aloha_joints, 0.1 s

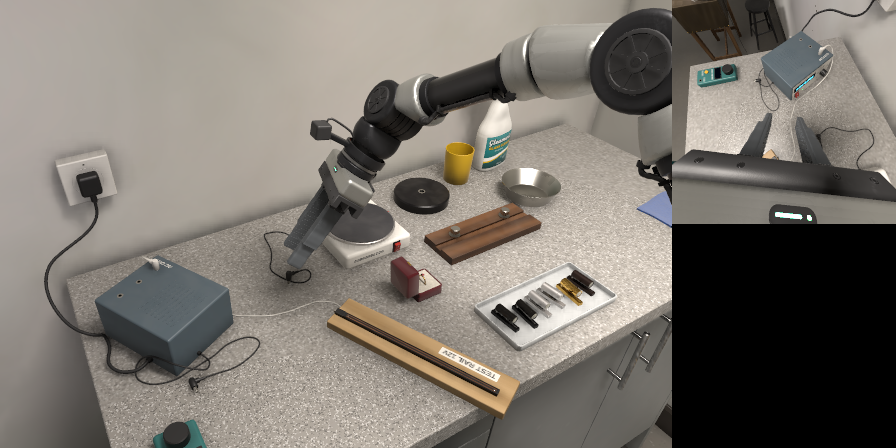R joints 11 42 24 83 25 49 -77, 619 205 154, 11 58 -81, 94 -34 -11, 44. Torso joints 257. Camera -14 499 713, 70 -41 -59, -50 -87 1
[0.186, 0.728, 0.412, 1.450, 0.440, 0.861, -1.351, 0.34, 0.257]

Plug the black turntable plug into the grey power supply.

[0.246, 0.958, 0.458, 1.195, 0.405, 0.991, -1.578, 0.34, 0.257]
